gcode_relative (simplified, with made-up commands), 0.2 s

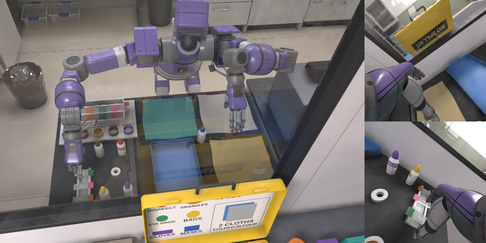R 566 -492 50, 4 0 -100, 100 -6 4, 54, tips 15 -1 125, 15 93 125, 6 43 74, -10 40 67. L 546 88 262, 0 0 -100, -100 0 0, 96, tips 15 12 123, 21 -106 124, 4 -106 125, -13 -107 122. Base. Camera 1295 -255 1169, -63 14 -76, 16 99 5

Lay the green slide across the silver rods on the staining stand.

T1 G91 G1 X0.0 Y0.0 Z-1.7 A0.0 B0.0 C0.0 S40.3
T1 M100 (thumb) -0.3 5.0 -7.1
T1 M100 (index) 0.4 -7.4 -10.4
